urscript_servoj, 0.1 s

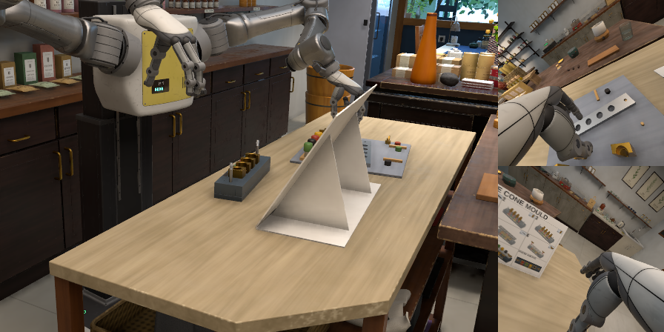R joints 91 103 -75 98 -81 67 -162, 561 -450 1144, 0 0 -100, 100 0 0, 104, tips 9 -10 133, 25 112 135, 6 113 135, -11 113 131. L joints 92 80 -102 137 51 -77 114, 574 304 952, 0 0 -100, -88 -48 0, 29, tips 13 -20 134, 16 -82 136, 6 -47 80, -11 -43 71. Torso joints 650. Base. Camera 1300 -1254 1337, -54 78 -31, 81 58 4
servoj([1.5968, 1.7991, -1.3006, 1.7088, -1.4141, 1.1667, -2.8345]) # right
rq_move(0) # right
set_thumb([0.009, -0.010, 0.133]) # right
set_index([0.025, 0.112, 0.135]) # right
set_middle([0.006, 0.113, 0.135]) # right
set_ring([-0.011, 0.113, 0.131]) # right
servoj([1.6066, 1.4018, -1.7794, 2.3891, 0.8846, -1.3493, 1.9812]) # left
rq_move(185) # left
set_thumb([0.013, -0.020, 0.134]) # left
set_index([0.016, -0.082, 0.136]) # left
set_middle([0.006, -0.047, 0.080]) # left
set_ring([-0.011, -0.043, 0.071]) # left
set_torso([0.650])
set_base([0.000, 0.000, 0.0000])

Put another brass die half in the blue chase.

servoj([1.5971, 1.7982, -1.3006, 1.7086, -1.4157, 1.1677, -2.8338]) # right
set_middle([0.007, 0.113, 0.135]) # right
servoj([1.5622, 1.5707, -1.7878, 2.4607, 0.8404, -1.3046, 1.9161]) # left
set_index([0.016, -0.083, 0.136]) # left
set_base([0.000, 0.000, -0.0004])
